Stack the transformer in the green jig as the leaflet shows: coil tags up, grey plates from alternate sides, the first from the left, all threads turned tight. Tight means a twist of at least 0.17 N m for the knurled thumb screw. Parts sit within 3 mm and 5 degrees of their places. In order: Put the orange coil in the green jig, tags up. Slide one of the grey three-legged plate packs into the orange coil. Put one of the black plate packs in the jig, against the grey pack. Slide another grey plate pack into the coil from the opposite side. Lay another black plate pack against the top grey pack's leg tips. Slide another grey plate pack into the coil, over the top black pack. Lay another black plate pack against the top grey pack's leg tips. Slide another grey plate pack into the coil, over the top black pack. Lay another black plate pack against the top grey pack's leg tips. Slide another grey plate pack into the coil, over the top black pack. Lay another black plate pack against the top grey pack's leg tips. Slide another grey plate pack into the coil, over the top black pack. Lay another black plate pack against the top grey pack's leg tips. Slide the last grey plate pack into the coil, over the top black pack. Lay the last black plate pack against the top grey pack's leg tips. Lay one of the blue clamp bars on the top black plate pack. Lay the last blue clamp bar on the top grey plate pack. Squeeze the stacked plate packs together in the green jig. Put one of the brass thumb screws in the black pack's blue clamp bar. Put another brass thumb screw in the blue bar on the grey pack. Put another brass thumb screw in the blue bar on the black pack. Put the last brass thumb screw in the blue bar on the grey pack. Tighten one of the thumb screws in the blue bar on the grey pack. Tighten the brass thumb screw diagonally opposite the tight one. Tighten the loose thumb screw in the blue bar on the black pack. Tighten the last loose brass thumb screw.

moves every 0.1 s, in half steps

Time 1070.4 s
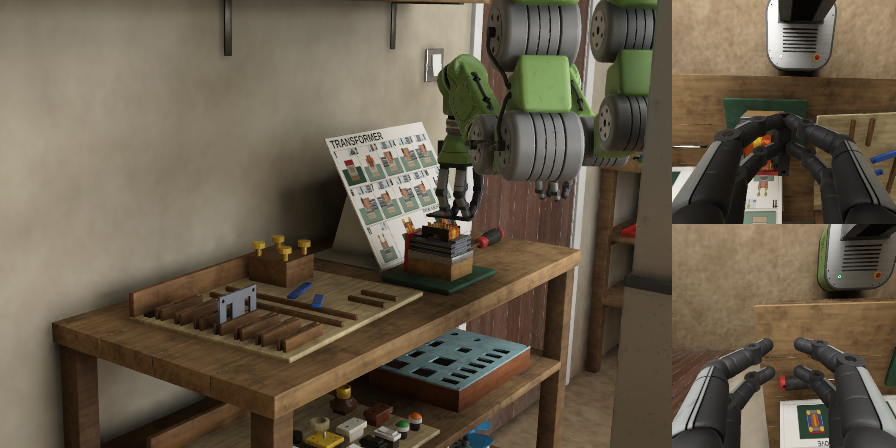C513 R628601777500600500441501420022t518481647i518519647m482519647r482481646e632562703 L565596698503600498440501420001t519508645i518492646m482492646r482511647e572554625

hold
hold
L501504497
L498510496
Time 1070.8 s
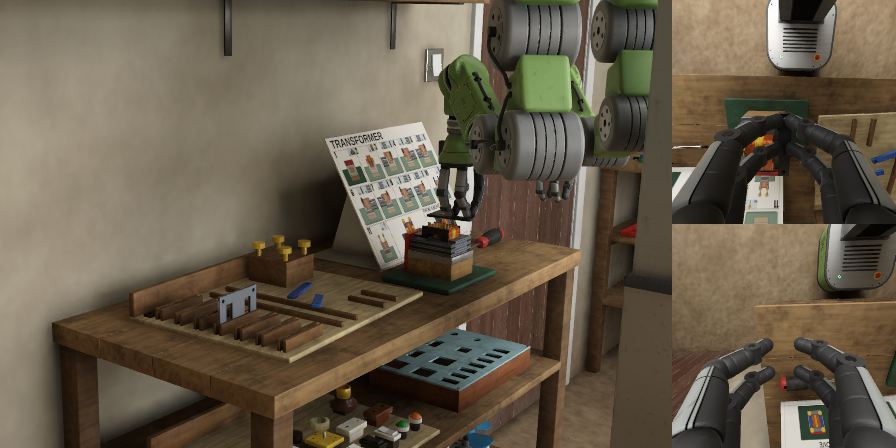C513 R628602778500600500440500420022t518481647i518519647m482519647r482481646e632562704 L565597699503600498440500420001t519508645i518492646m482492646r482511647e572554625

L498518496
L500524500
Re501498502 L501528502e500524504
L500528500
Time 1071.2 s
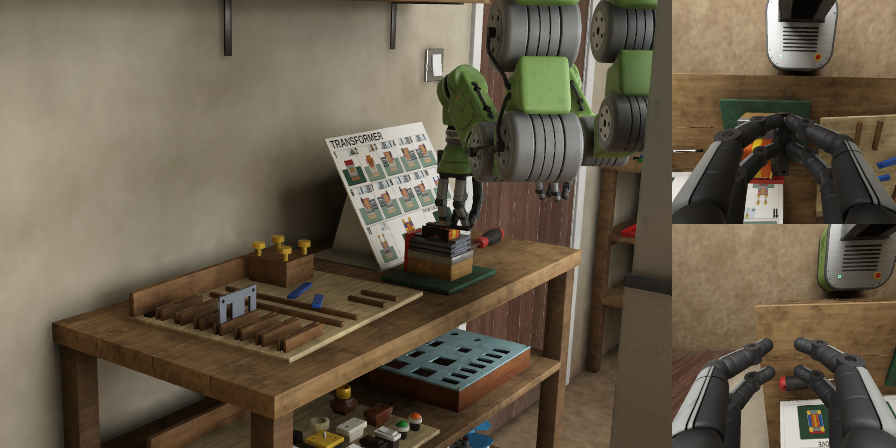C513 R628602777500600500441500420022t518481647i518519647m482519647r482481646e632562703 L565602699503600498440500420001t519508645i518492646m482492646r482511647e572558626

L500522500
L500512500
hold
L500500496
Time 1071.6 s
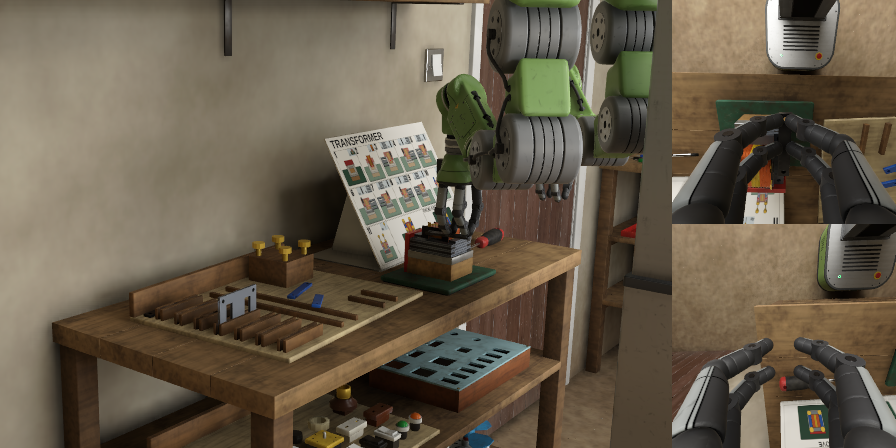C513 R628602777500600500440500420022t518481647i518519647m482519647r482481646e632562703 L565605699503600498440500420001t519508645i518492646m482492646r482511647e571560626

hold
hold
hold
L502500499498500501500
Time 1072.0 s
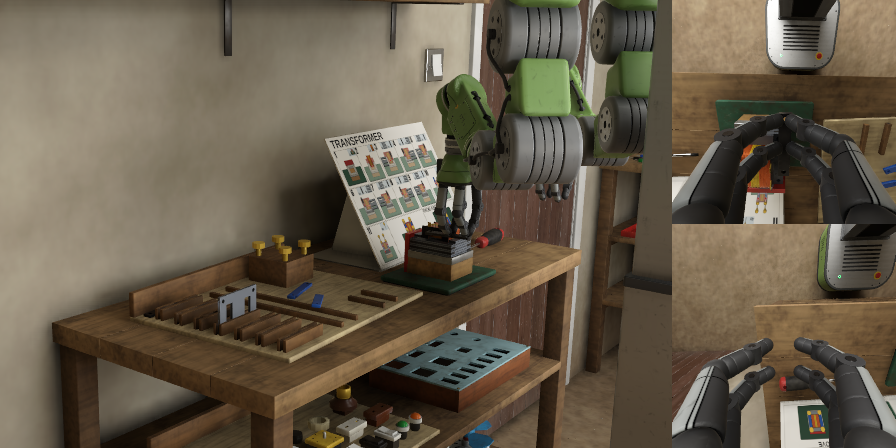C513 R628602777500600500440500420022t518481647i518519647m482519647r482481646e632562703 L565606699503600498440500420001t519508645i518492646m482492646r482511647e571560625

L502502499
L504506500499498503500
L504508500499498503500
L504508500
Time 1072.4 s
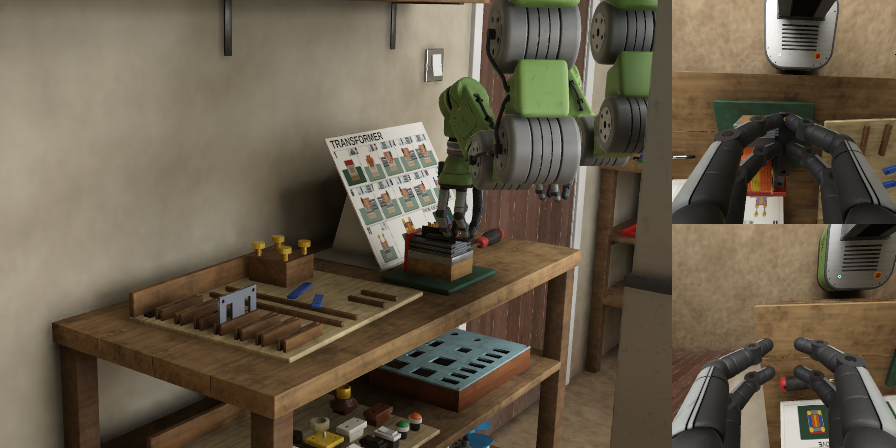C513 R628602777500600500440500420022t518481647i518519647m482519647r482481646e632562703 L566607700502600497441498419001t519508645i518492646m482492646r482511647e572560626

L504508500499500503500
L502506499
L502504499
hold
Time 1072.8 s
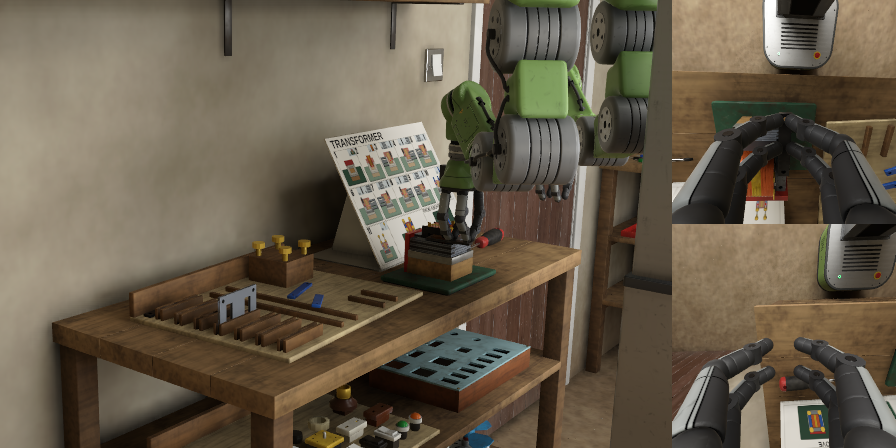C513 R628602777500600500440500420022t518481647i518519647m482519647r482481646e632562703 L566609700500600496441497419001t519508645i518492646m482492646r482511647e572561627

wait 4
Lt500488493i500520489m500521488r500477487
Lt500500499i500504497m500505497r500493496
Lt500508501i500492501m500492500r500505500
Lt500510502i500490501m500490501r500507500
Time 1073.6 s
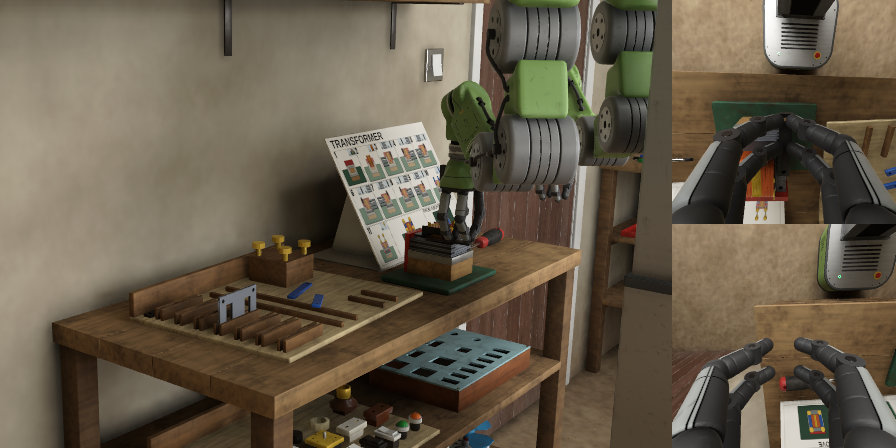C513 R628602777500600500440500420022t518481647i518519647m482519647r482481646e632562703 L566609700500600496441497419003t519510645i518491645m482491645r482511646e572561627

Li500490502m500490502r500508501
Lt500503501i500495501m500495501r500504501
Li500499500m500499500r500501500
hold
L502498495
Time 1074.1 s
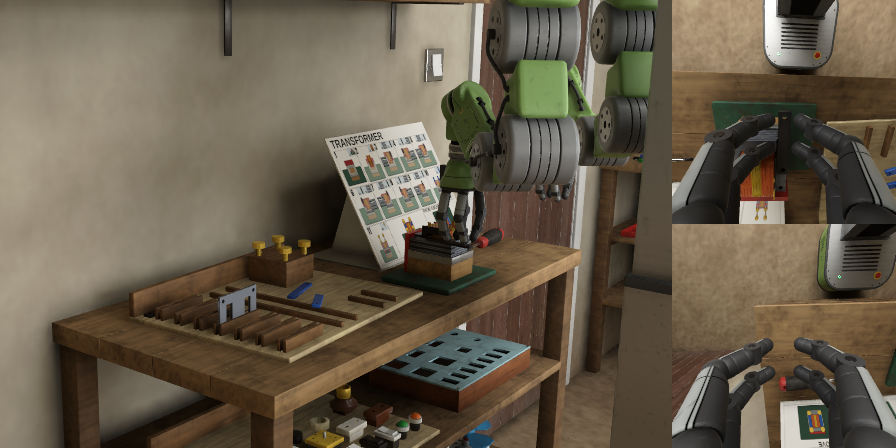C513 R628602777500600500440500420022t518481647i518519647m482519647r482481646e632562703 L566609700500600496441497419020t519518647i518482647m482482647r482518647e572561627

L504498494
L510498488
L518496482502500499500
L527496475504500500500
